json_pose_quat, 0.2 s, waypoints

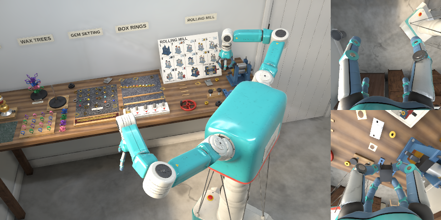R 356 -490 173, -1 1 -100, -88 -47 0, 35, tips 0 -24 122, 25 0 122, 0 25 122, -24 0 122. L 348 431 227, 1 0 -100, 0 -100 0, 126, tips 0 73 123, 73 0 123, 0 -73 123, -73 0 123. Base. Camera -291 1003 1252, 45 -59 -67, -82 -57 -5
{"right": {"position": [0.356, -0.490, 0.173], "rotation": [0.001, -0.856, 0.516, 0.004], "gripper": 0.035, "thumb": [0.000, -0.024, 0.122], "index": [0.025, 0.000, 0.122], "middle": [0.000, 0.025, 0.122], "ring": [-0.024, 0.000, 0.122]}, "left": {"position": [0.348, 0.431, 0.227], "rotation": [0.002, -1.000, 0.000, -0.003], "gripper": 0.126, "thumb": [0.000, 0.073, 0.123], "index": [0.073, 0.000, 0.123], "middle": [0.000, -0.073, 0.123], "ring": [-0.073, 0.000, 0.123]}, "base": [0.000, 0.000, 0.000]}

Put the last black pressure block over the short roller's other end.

{"right": {"position": [0.334, -0.535, 0.224], "rotation": [0.002, -0.816, 0.579, 0.003], "gripper": 0.021, "thumb": [0.000, -0.009, 0.116], "index": [0.002, 0.000, 0.111], "middle": [0.001, 0.002, 0.110], "ring": [-0.001, 0.000, 0.111]}, "left": {"position": [0.347, 0.431, 0.227], "rotation": [-0.001, -1.000, 0.000, 0.001]}}
